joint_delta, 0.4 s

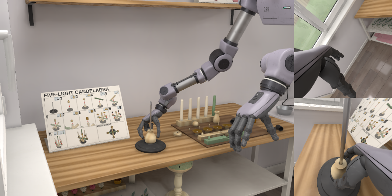R joints 13 16 48 57 -33 -15, 482 -340 59, 4 47 -88, 97 -24 -9, 63, tips 15 7 124, 24 85 125, 5 85 125, -11 40 62, -27 38 56. L joints -22 10 132 0 -82 0, 317 326 304, -15 17 -97, -99 4 16, 96, tips 15 12 123, 26 -105 124, 5 -106 125, -16 -106 122, -40 -102 103. Torso joints 790. Base. Camera 735 995 618, -17 -95 -26, -98 17 0

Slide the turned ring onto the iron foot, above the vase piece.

R434536623475471563499t500500500i500500500m500500500r500500504l500500502 B500500500
